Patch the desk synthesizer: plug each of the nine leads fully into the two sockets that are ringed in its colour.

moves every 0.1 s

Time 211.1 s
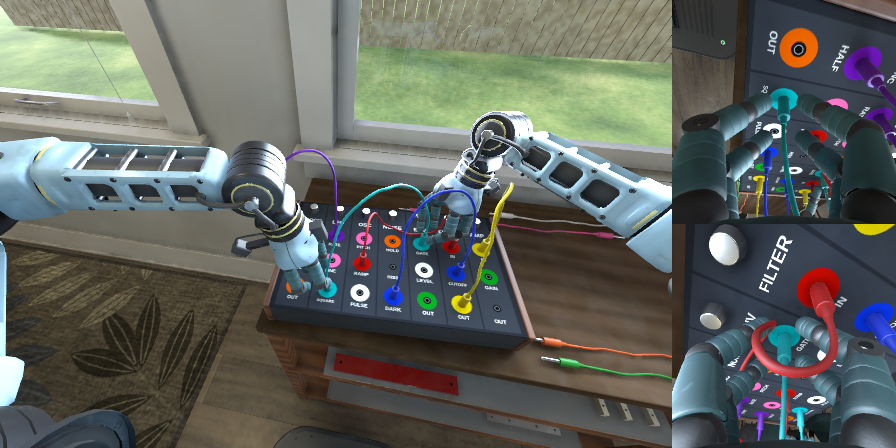C549 R549612344476597491534500406019t519482631i519518631m481518631r481482631e598560280 L490606315525597502491500600019t519518631i519483631m481482631r481518631e400547301

R500484498
R500484499
R500488499
hold
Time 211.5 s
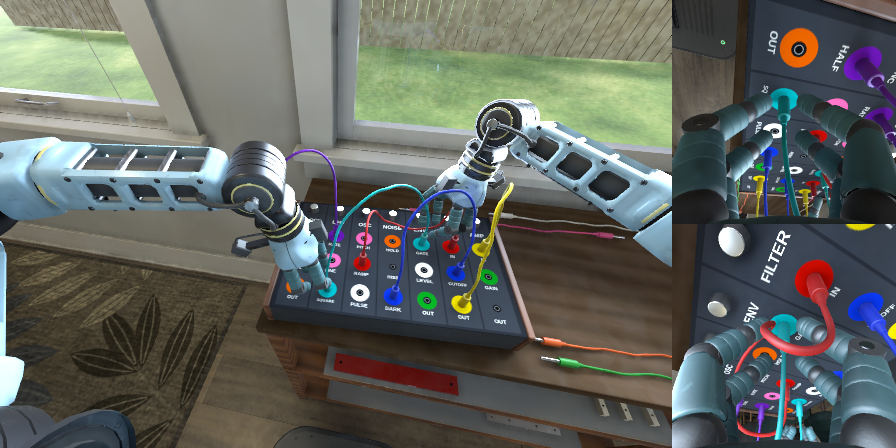C549 R549607344476597492534500406020t519482631i519518631m481518631r481482631e598558280 L490606315525597502491500600019t519518631i519483631m481482631r481518631e400547301

hold
hold
hold
R500492499t500499500i500501500m500501500 L500492499t500501500i500499500m500499500r500501500
R499483499500500499500 L501483499500500501500e502490500
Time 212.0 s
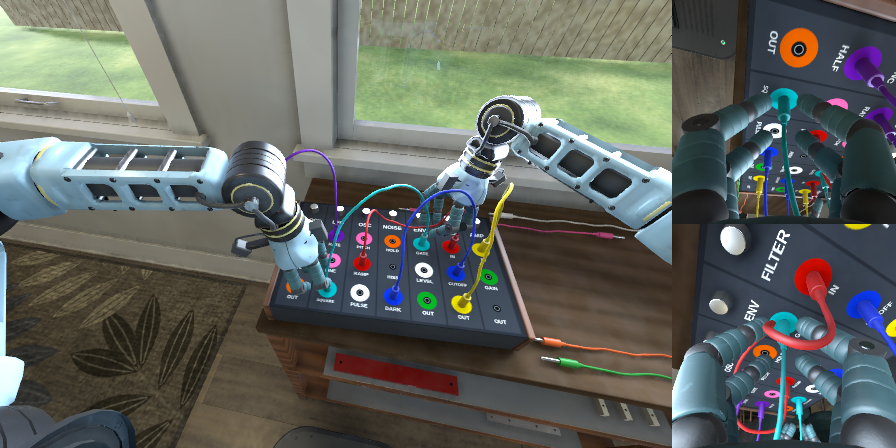C549 R549606344476597491534500406020t519482631i519518631m481518631r481482631e598557280 L490606315525597502491500600019t519518631i519482631m481482631r481518631e400547301

R499468499501500497500e496482503 L501468499500500503500e507481501
R499456498502500494500 L501457499499500507500e513476504
R499448498503500491500t500501500 L501449499499500509500
R499447498504500490500 L501448499499500511500
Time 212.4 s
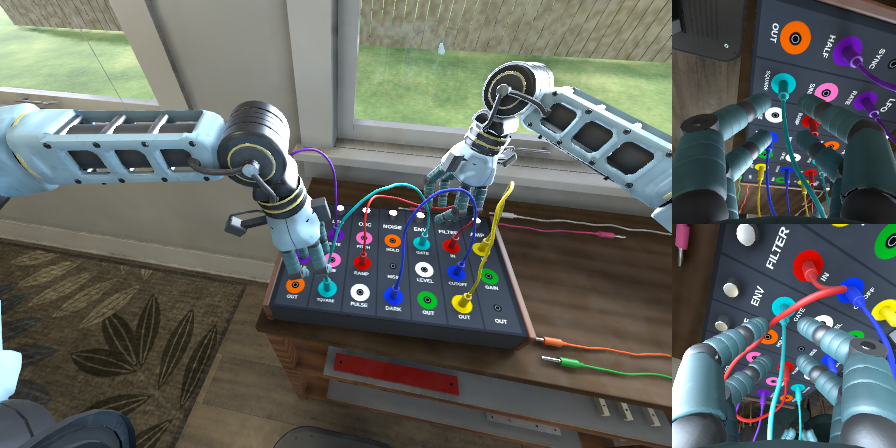C549 R549593344481598493534500406022t519481631i519519631m481519631r481482631e597550281 L490593315520598502491500600021t519519631i519482631m481481631r481519631e403540301

R499455498503500491500 L501455499499500509500
R499467498502500493500 L501466499499500507500
R500480499 L501480499
R500490499501500498500
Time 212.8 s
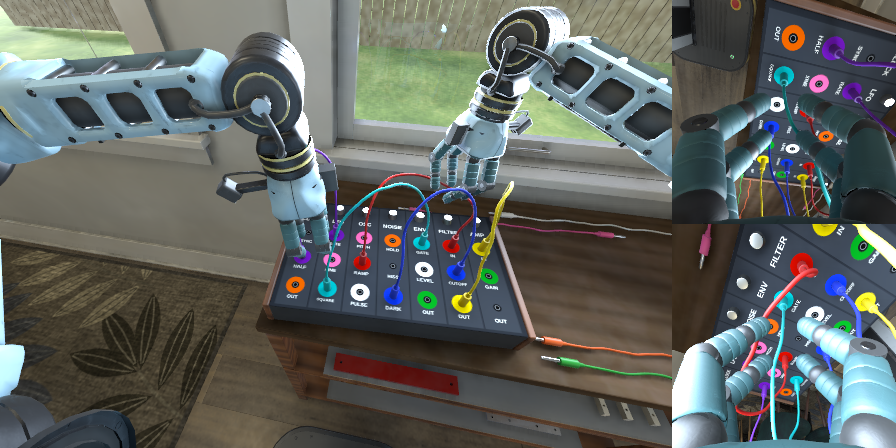C548 R549581344490599496534500406021t519482631i519519631m481519631r481482631e594543282 L490581315511599501491500600021t519519631i519482631m481481631r481519631e408534303

L500497499500500501500
L500499499
hold
hold
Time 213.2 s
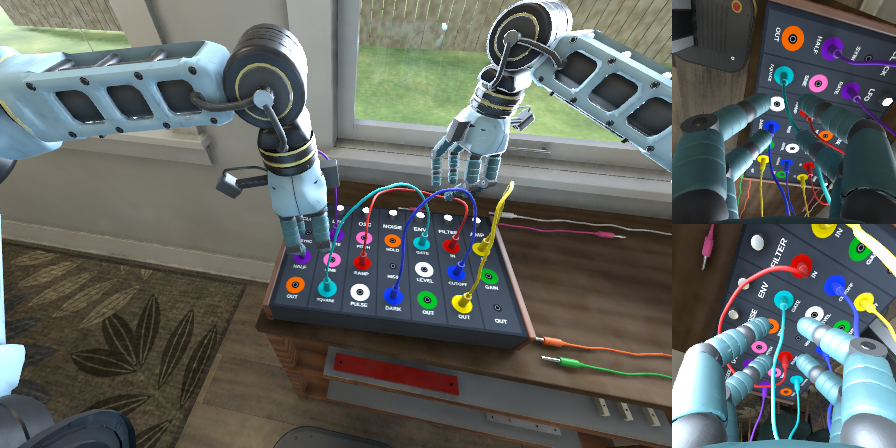C549 R549580344490599497534500406021t519482631i519519631m481519631r481482631e594543282 L490580315510599501491500600021t519519631i519482631m481481631r481519631e409533303

hold
hold
hold
hold
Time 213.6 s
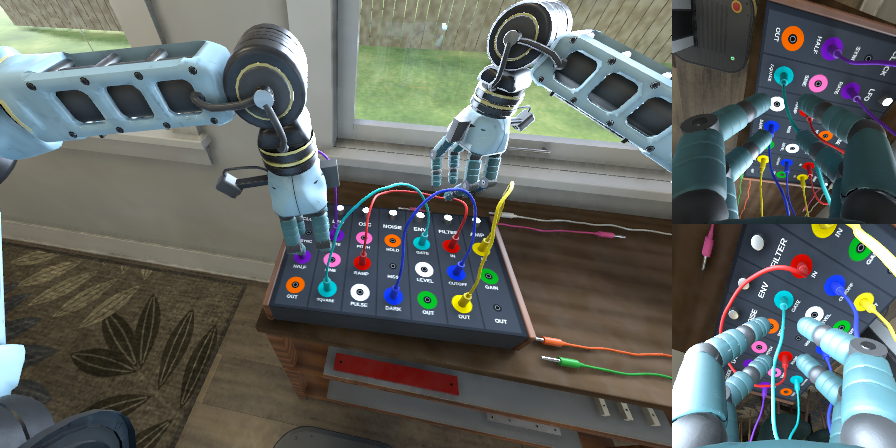C549 R549580344490599497534500406021t519482631i519519631m481519631r481482631e594543282 L490580315510599501491500600021t519519631i519482631m481481631r481519631e409533303

R500488499 L500488499
R500474499 L500474499
R499458499 L500458499
R499447498e485471500 L500447498
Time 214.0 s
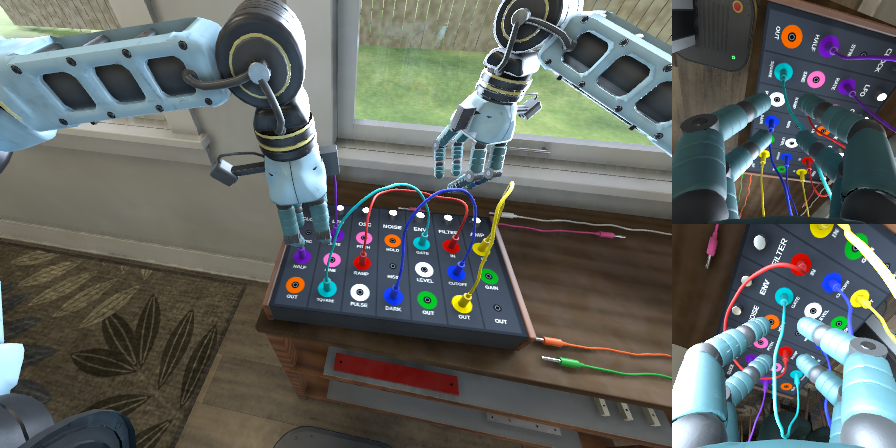C549 R549574344490599497534500406021t519482631i519519631m481519631r481482631e592540282 L490574315510599501491500600021t519519631i519482631m481481631r481519631e409531302

R499441498e480461499 L500441498
R500439498e477458497 L500439498
R500445498e476463496 L500445499
R500455498e477470497 L500455499
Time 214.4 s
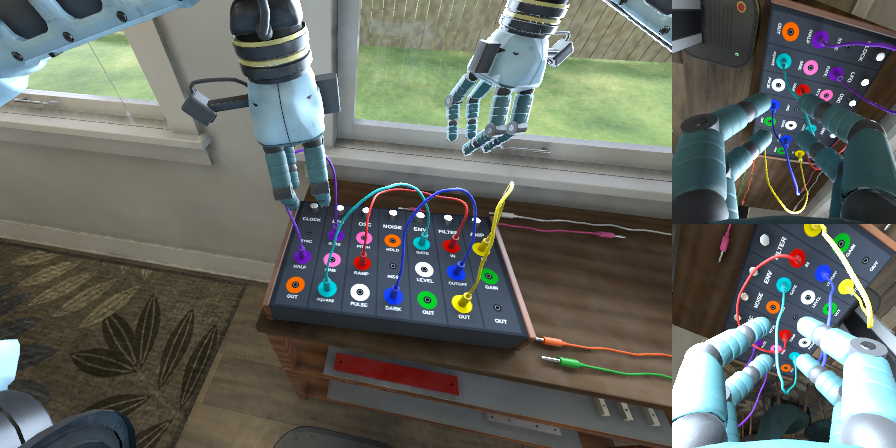C548 R549555344490599496534500406021t519482631i519519631m481519631r481482631e586528281 L490555315511599501491500600021t519519631i519482631m481481631r481519631e413524301

R500471498e484481498 L500471499
R500485499
hold
hold
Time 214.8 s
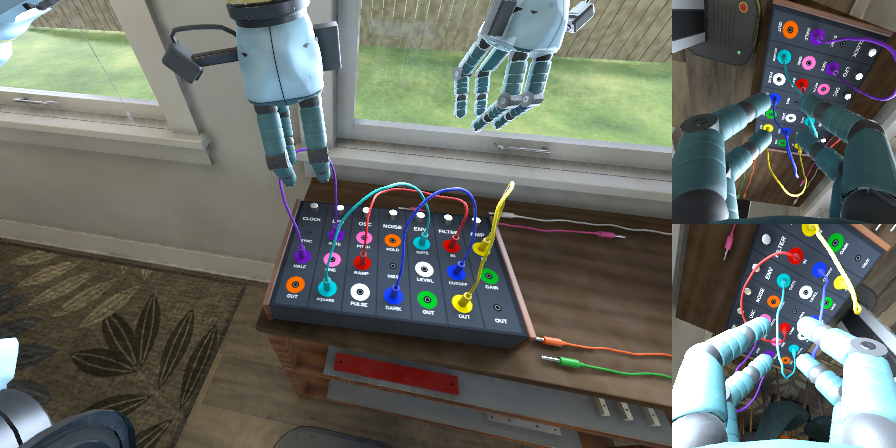C548 R549548344490599496534500406021t519482631i519519631m481519631r481482631e582523281 L490548315510599501491500600021t519519631i519482631m481481631r481519631e415521300

hold
hold
B500498500
B500493500
B501487500
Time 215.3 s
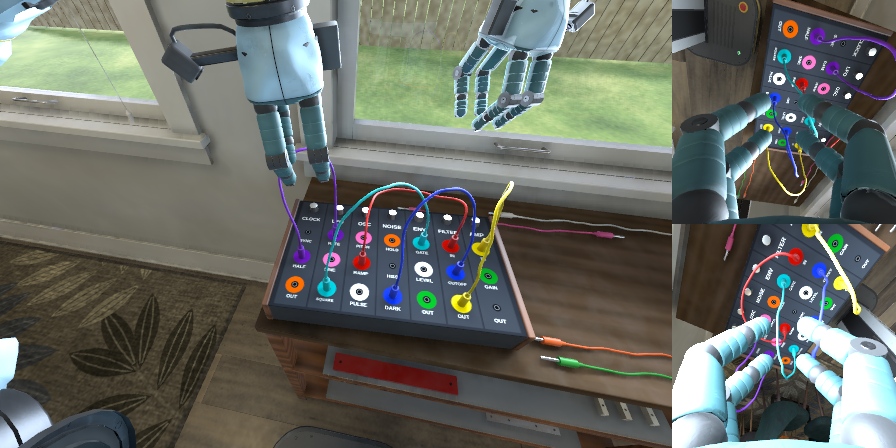C549 R549548344490599497534500406021t519482631i519519631m481519631r481482631e584523280 L490548315511599501491500600021t519519631i519482631m481481631r481519631e416521300

B502479500
B502472500
B502465500
B502459500
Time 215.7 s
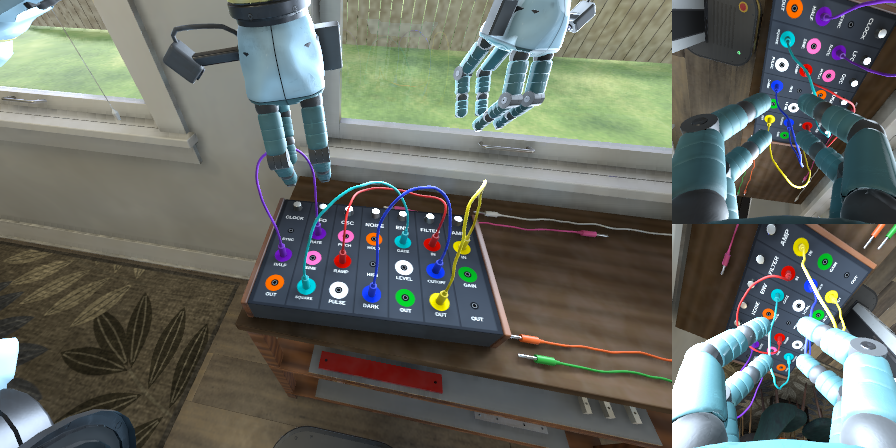C549 R549548344490599496534500406021t519482631i519519631m481519631r481482631e583523280 L490548315511599501491500600021t519519631i519482631m481481631r481519631e415521300

B503453500
B503448500
B504444500
B504440500
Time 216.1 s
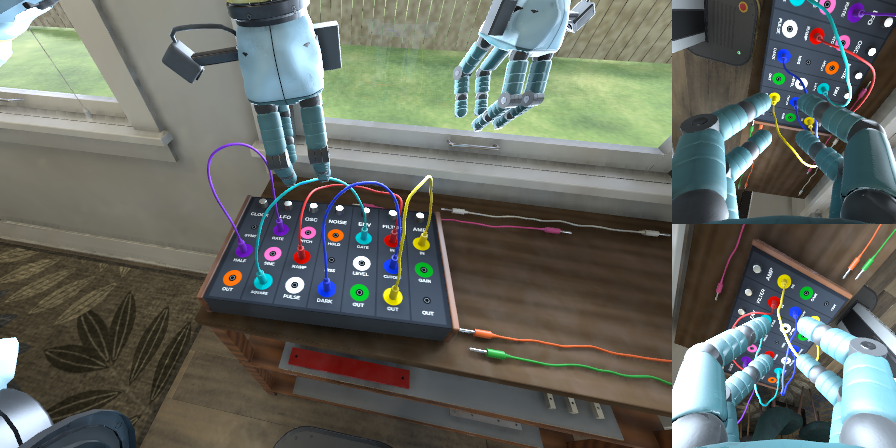C549 R549548344490599497534500406021t519482631i519519631m481519631r481482631e583523281 L490548315511599501491500600021t519519631i519482631m481481631r481519631e415521300

B504436500
B504433500
B504432500
B504431500
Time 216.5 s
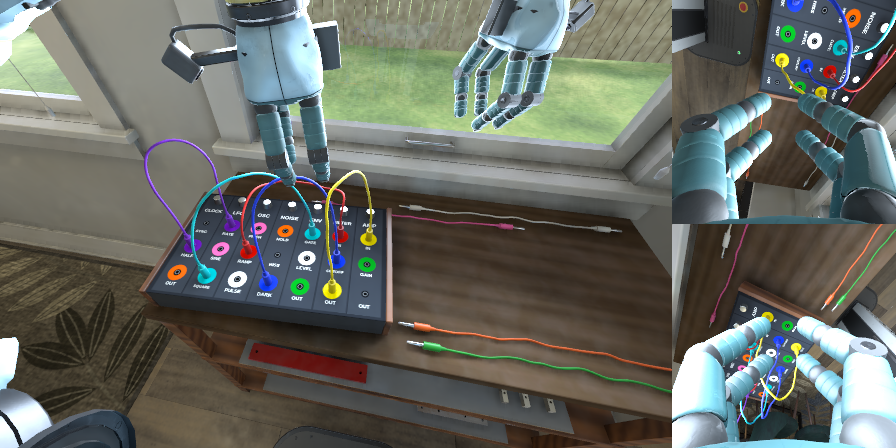C549 R549548344490599497534500406021t519482631i519519631m481519631r481482631e582523281 L490548315510599501491500600021t519519631i519482631m481481631r481519631e415521300

B504430500
B504430500
B504431500
B504433500
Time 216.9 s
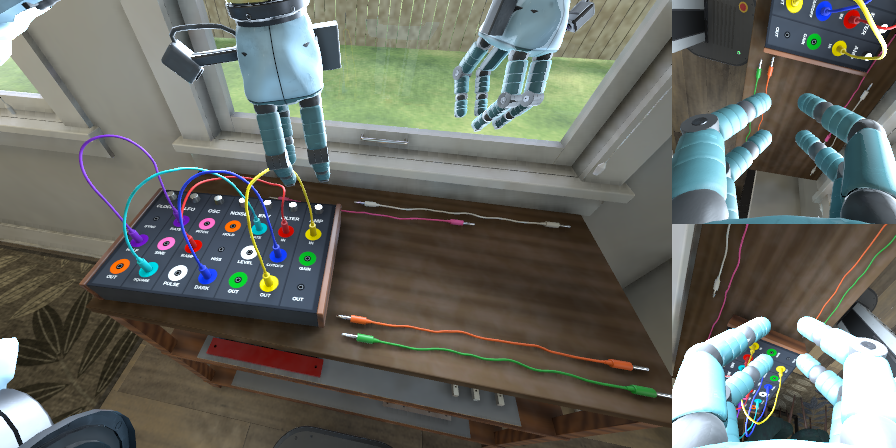C549 R549548344490599497534500406021t519482631i519519631m481519631r481482631e582523281 L490548315510599501491500600021t519519631i519482631m481481631r481519631e414521300

B504436500
B504440500
B504444500
B503448500
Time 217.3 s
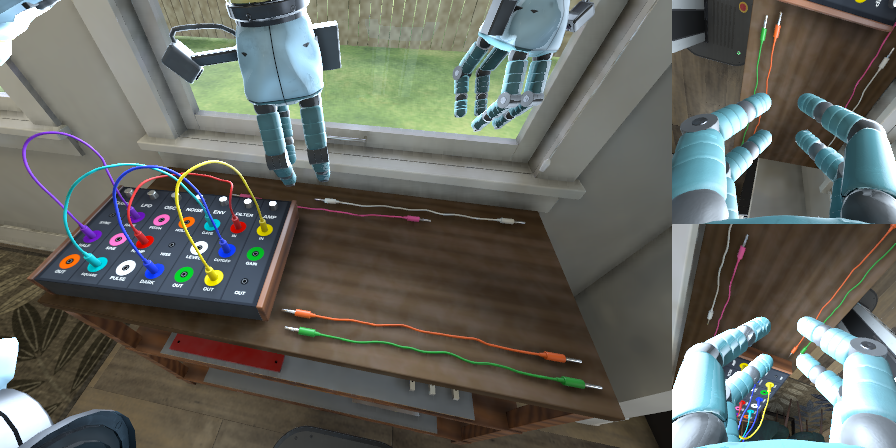C548 R549548344490599497534500406021t519482631i519519631m481519631r481482631e582523281 L490548315510599501491500600021t519519631i519482631m481481631r481519631e414521300

B503453500
B503458500
B502465500
B501471500
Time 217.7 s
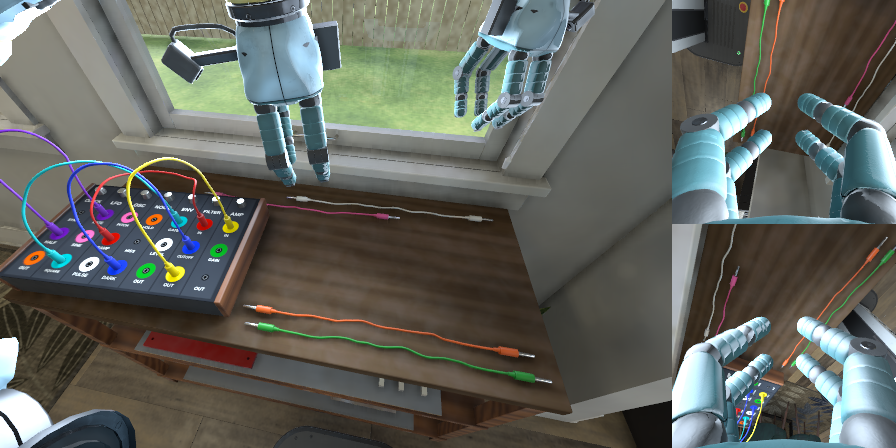C548 R549548344490599497534500406021t519482631i519519631m481519631r481482631e582523281 L490548315510599501491500600021t519519631i519482631m481481631r481519631e414521300

B501478500
B501485500
B501493500
hold
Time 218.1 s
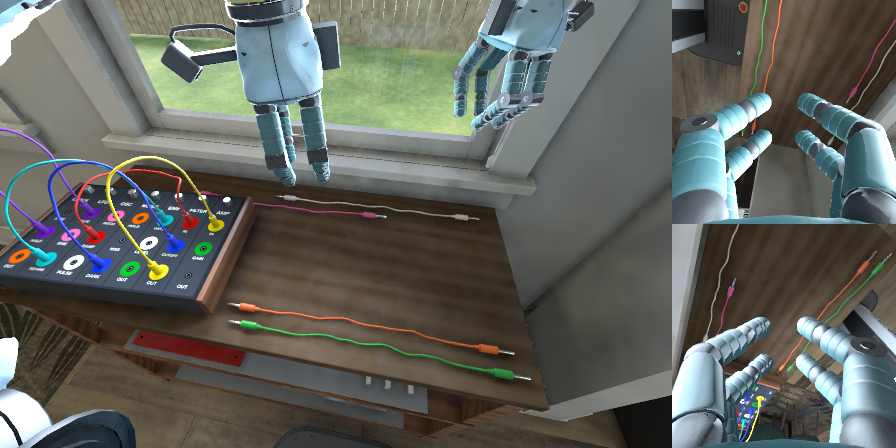C548 R549548344490599497534500406021t519482631i519519631m481519631r481482631e582523281 L490548315510599501491500600021t519519631i519482631m481481631r481519631e414521300

hold
hold
hold
hold
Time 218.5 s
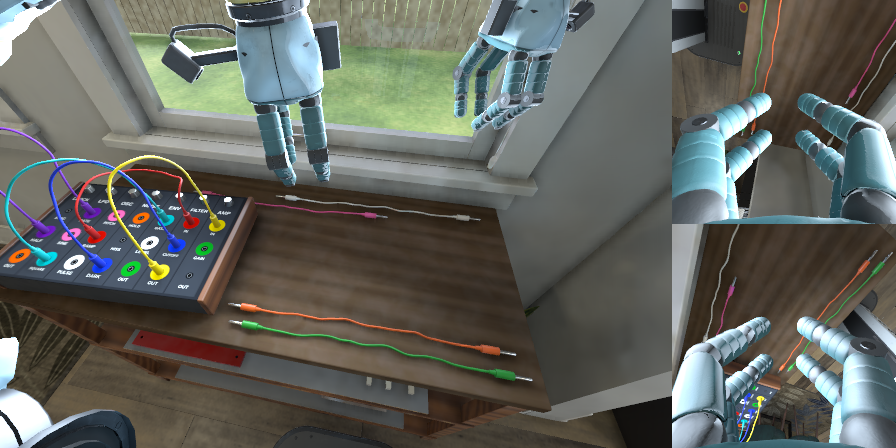C549 R549548344490599497534500406021t519482631i519519631m481519631r481482631e583523281 L490548315510599501491500600021t519519631i519482631m481481631r481519631e415521300

hold
hold
R500501499501500499500t500502500i500499500m500499500r500501500 L498500500
R502510503503497496500t500506500i500495500m500495500r500504500 L492499503500502501500
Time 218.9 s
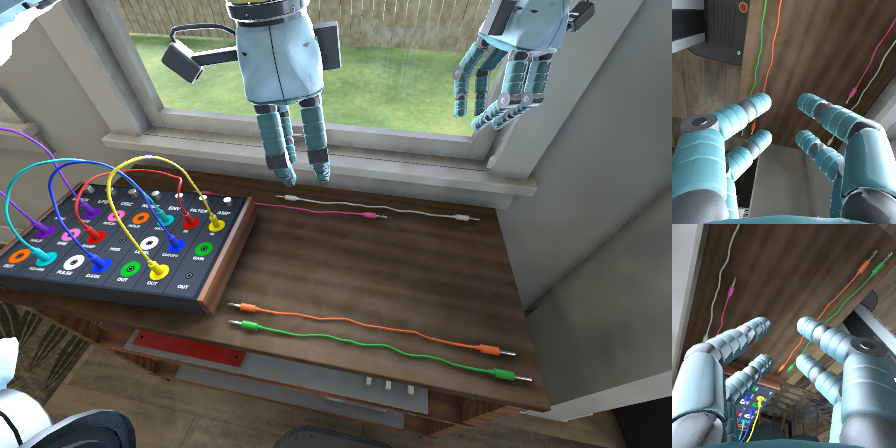C549 R549548344490599497534500406020t519482631i519519631m481519631r481482631e583523281 L490548315510599501491500600021t519519631i519482631m481481631r481519631e415521300

R505522508507494492500 L483499508500504503500
R508542517513490485500t500506500i500495500m500495500r500504500 L470498516500507505500e488502495
R512558524518486479500t500506500i500495500m500495500r500504500 L459497523501509507500e483496488
R514571529522483474500t500506500i500495500m500495500r500504500 L450496528501511508500e480490481
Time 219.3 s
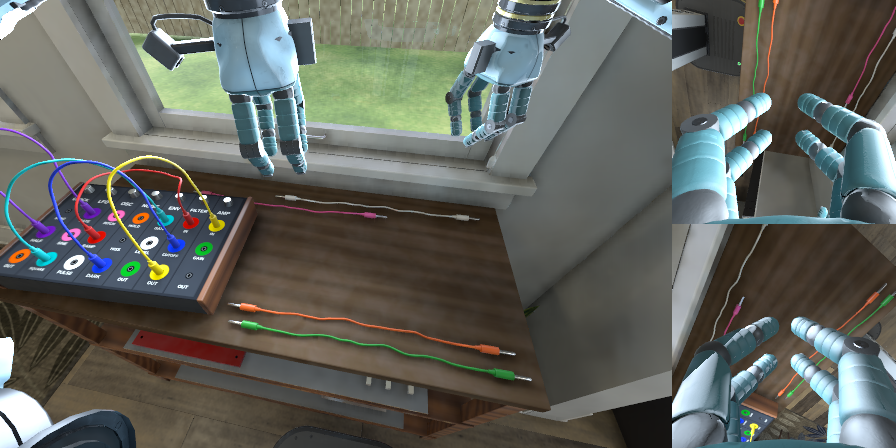C549 R552559349504600508543505410008t519489631i519513631m481513631r481486631e586526280 L482547320506600500498500600021t519519631i519482631m481481631r481519631e411522298

R516578532524481471500t500506500i500495500m500495500r500504500 L446496529501512509500e481487478
R517582533525480470500t500505500i500495500m500495500r500504500 L445496529501512509500e484486478
R517583534526479469500i500495500m500495500r500504500 L447496528501512509500e488485479
R517584534526479470500i500495500m500495500r500504500 L456497524501510508500e492487483
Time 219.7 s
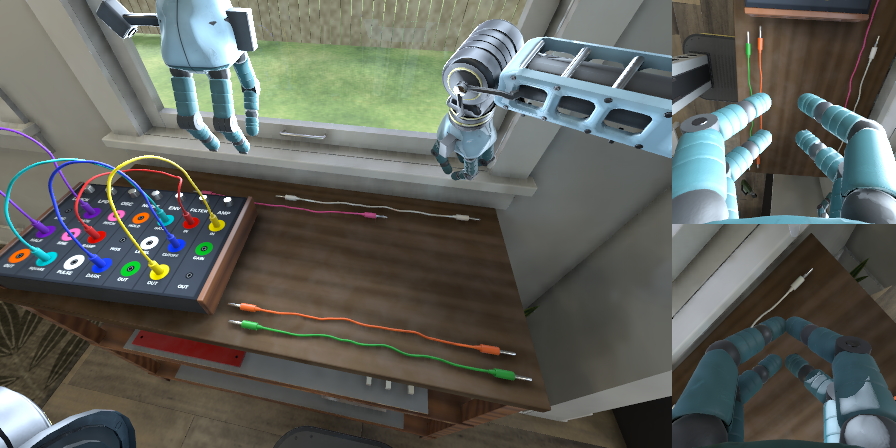C549 R558585361531588537563510423000t519495632i519509632m481508631r481491631e590532282 L465546330497600501511500599021t519519631i519482631m481481631r481519631e405517291

R517584533526479470500r500504500 L467498518501507506500e496492490
R516582531525479471500t500503498i500496498m500497499r500502499 L480498510501504504500
R515578529523480473500t500504498i500494497m500496498r500504498
R511568524518483479500
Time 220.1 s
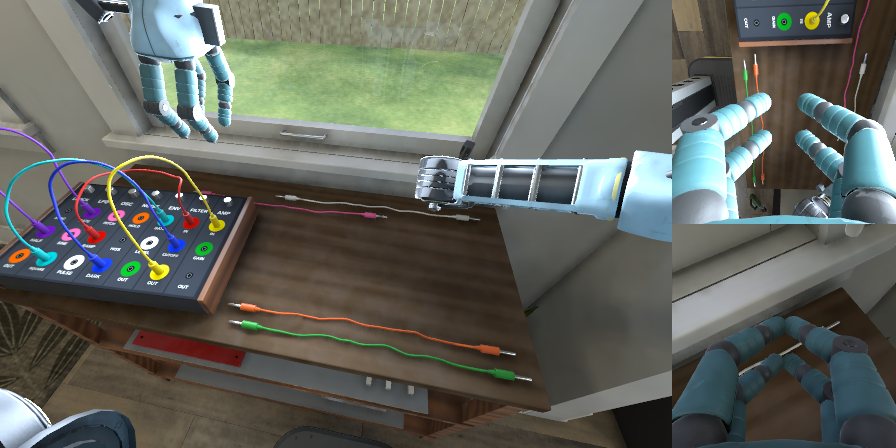C549 R564611373545561566580504441000t519495632i519507632m481506631r481492631e587544286 L456546335492600501517500599021t519519631i519482631m481481631r481519631e404516288

R507556518513488486500t500504498i500493497m500495498r500505498
R504541513m500495498
R503529509
R502517505
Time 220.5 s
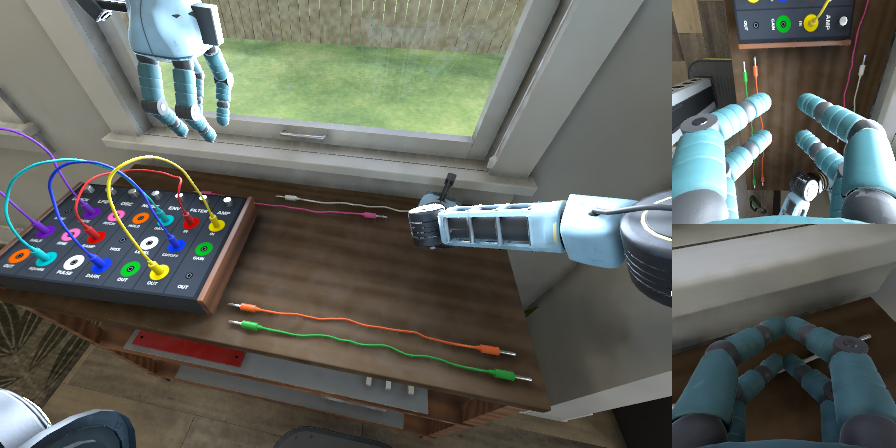C549 R566626379544548576586500450000t519495631i519507632m481505631r481493631e582555289 L456546335492600502517500598021t519519631i519482631m481481631r481519631e403516288

hold
Ri500494497
Rt500512495i500485492m500486493r500513493
Rt500525484i500465475m500467476r500533477
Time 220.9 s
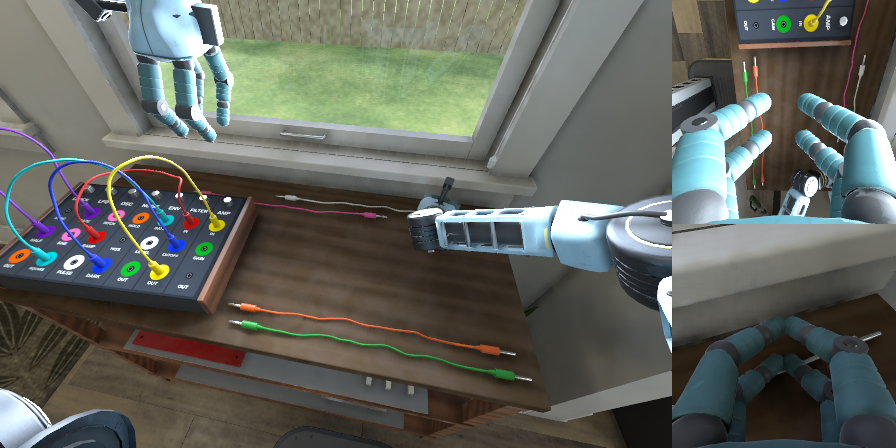C549 R566628379544547576587500450000t519495631i519507631m481505631r481493631e582557289 L456546335492600502517500598021t519519631i519482631m481481631r481519631e403516288

Rt500535472i500454454m500456455r500544457
Rt500535470i500453450m500456452r500545454
Rt500534471
R501499500t500534472
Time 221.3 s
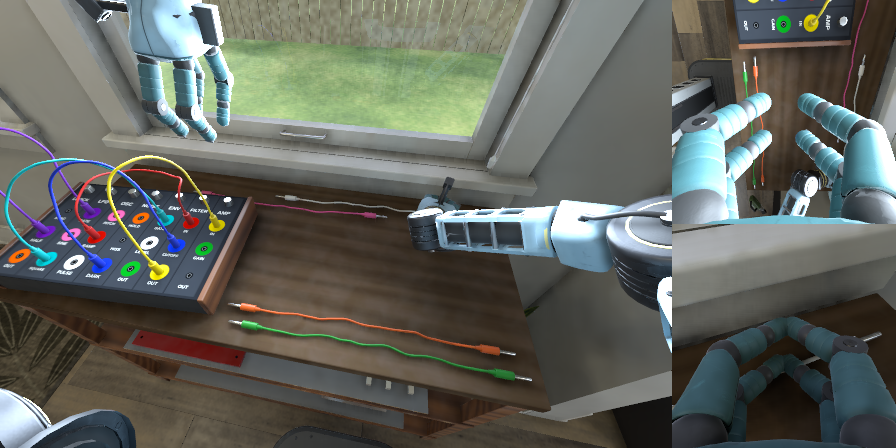C549 R566628379544547576587500450000t519498630i519507631m481504630r481495630e582557289 L456546335492600502517500598021t519519631i519482631m481481631r481519631e403516288

hold
hold
hold
hold
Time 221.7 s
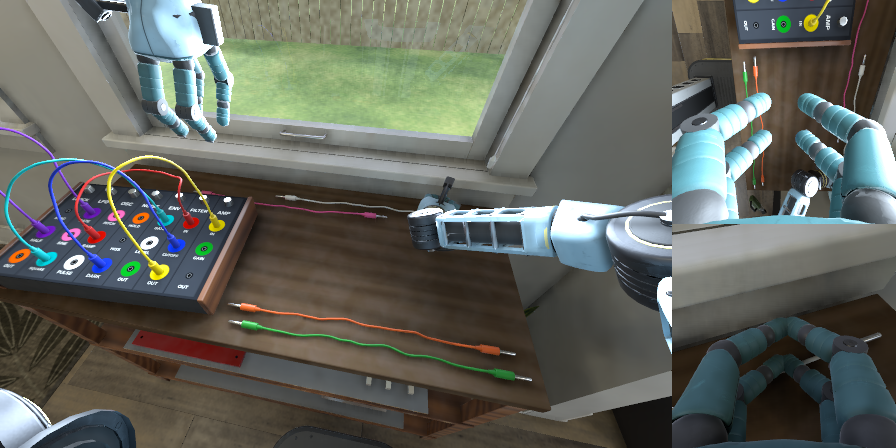C549 R567628380544547576586500450000t519498630i519507631m481504630r481495630e582557289 L456546335492600502517500598021t519519631i519482631m481481631r481519631e403516288

R499499492499500500500
R498499485498500501500
R497500478497500501500
R496500474496500502500
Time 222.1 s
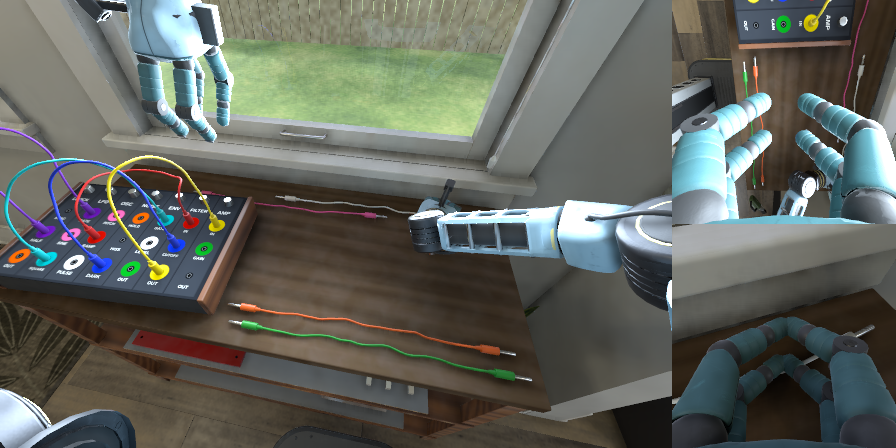C549 R566628376544549576587500450000t519498630i519507631m481504630r481495630e583556289 L456546335492600502517500598021t519519631i519482631m481481631r481519631e403516288

R496500474496500502500
R497500477497500502500
R498500484
hold
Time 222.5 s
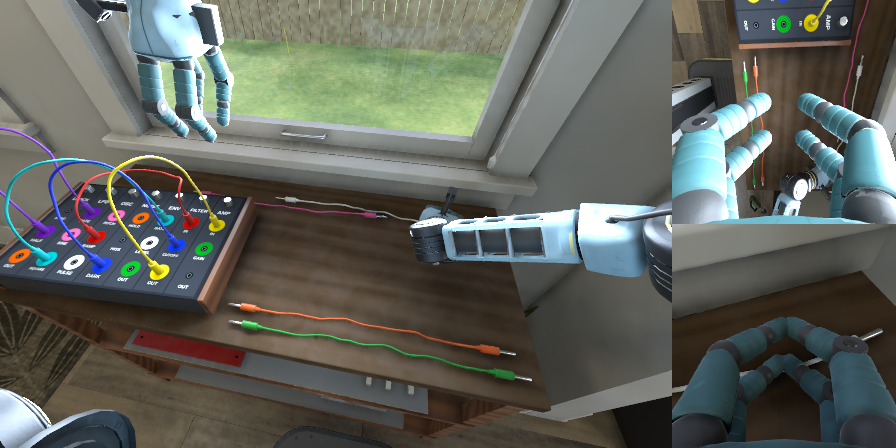C549 R565629369542552574587500450000t519498630i519507631m481504630r481495630e587554287 L456546335492600502517500598021t519519631i519482631m481481631r481519631e403516288

hold
hold
hold
hold
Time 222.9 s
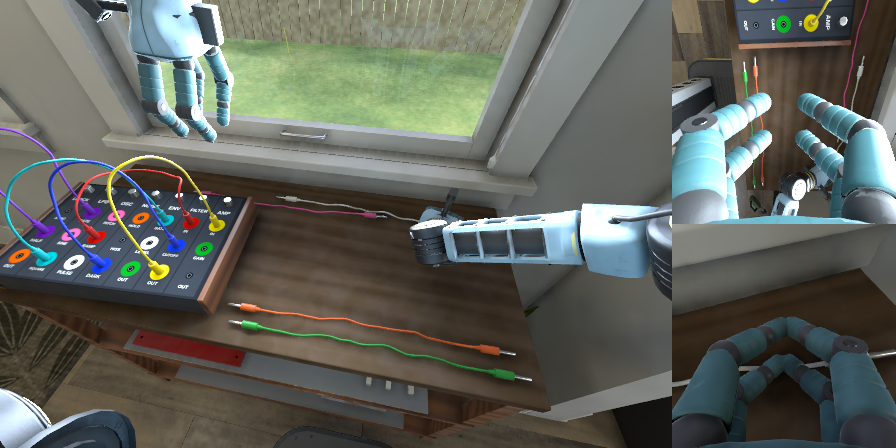C549 R565629368543553574587500450000t519498630i519507631m481504630r481495630e587553287 L456546335492600502517500598021t519519631i519482631m481481631r481519631e403516288

R501489499500502500500t500533472i500453451m500456453r500543455e498492500 L502500509501502502500t500502500i500498500m500498500r500502500e509494503
R501479498500505500500t500526480i500459463m500462465r500537467 L504500521502505504500e519490506
R503475496500513501500t500505494i500482487m500486488r500515489 L507499540503510508500i500498500e533488514
R505477494499522501500t500485501i500509499m500512500r500489500 L510500555505513510500e545492522
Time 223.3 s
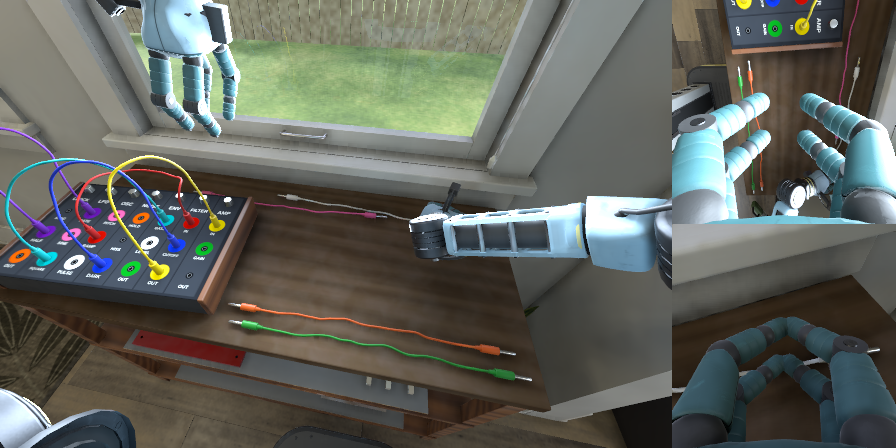C548 R565624368546553571584500445000t519497630i519506631m481504630r481495630e587550287 L457546341488599503522499598024t519520631i519480631m481479631r481520631e408513290

R507481492499532501500t500482501i500515500m500517501r500484501 L512505568506516513500e554498528
R508484490499540501500t500485502m500516502 L513513574507518514500
R508485489499544500500 L512527572507517514500
R507486488499543500500 L511542566507516513500
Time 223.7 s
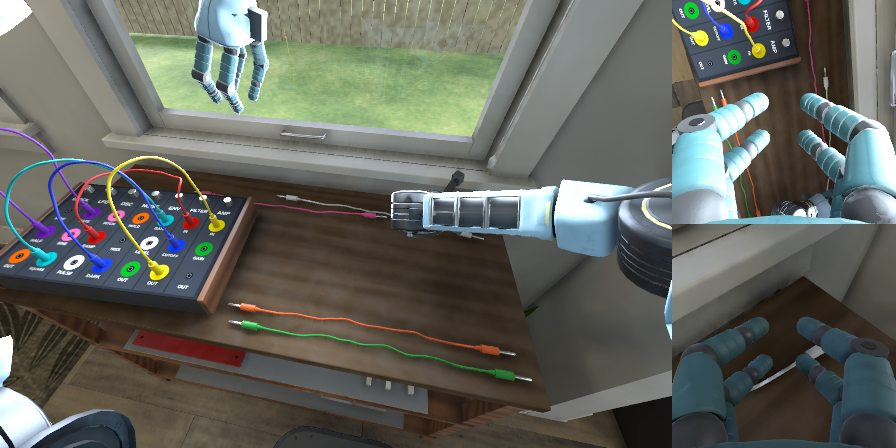C549 R568618365569554548557501418024t519480631i519519631m481520631r481481630e578552291 L460549364476596511539499592025t519521631i519480631m481479631r481521631e426514299

R506488488499536500500 L509556555507514511500
R504491490500528500500 L508566546506512509500
R502494493500517500500 L507572539505510507500
L506575535505509507500
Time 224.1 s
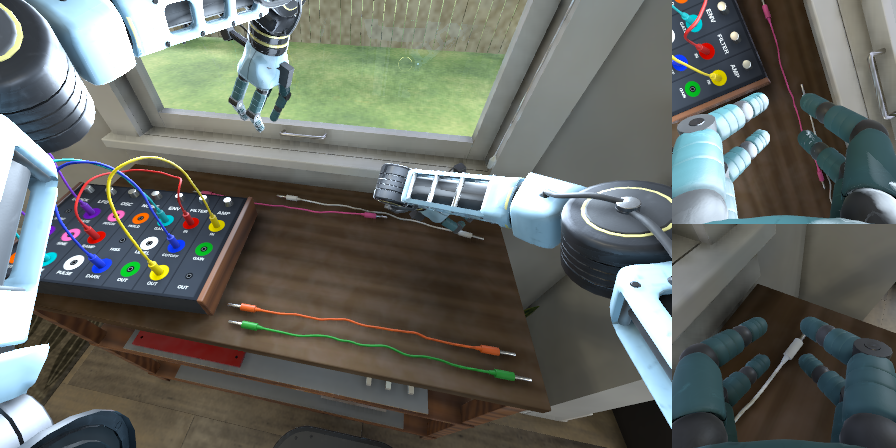C549 R570615361581554521525500403026t519479631i519521631m481521631r481479631e568556293 L463569381467592520551499586025t519521631i519480631m481479631r481521631e435524307

R501499498 L506574533504509506500
L506569530504508506500
L505556524503507505500
L503541516503505503500
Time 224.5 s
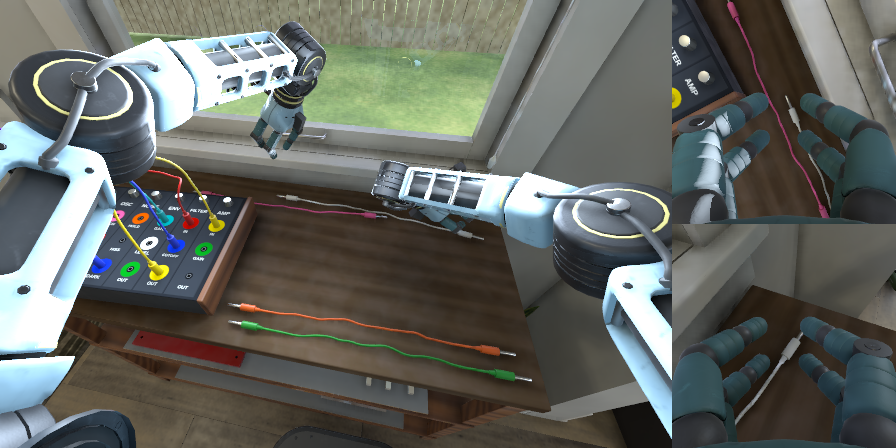C549 R570615361582554519523500403026t519479631i519521631m481521631r481479631e567556293 L464591391463589526559501581025t519521631i519479631m481479631r481521631e443536312

L502524509
hold
L500504500
hold
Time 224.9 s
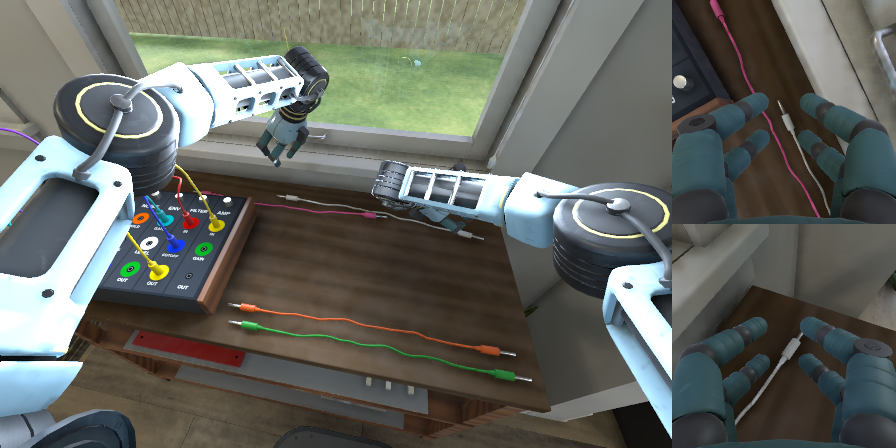C549 R570615361582554519523500403026t519479631i519521631m481521631r481479631e567556293 L465597394463588528561500580025t519521631i519479631m481479631r481521631e445540313

hold
hold
R507507499501502495500
R514515498502504490500
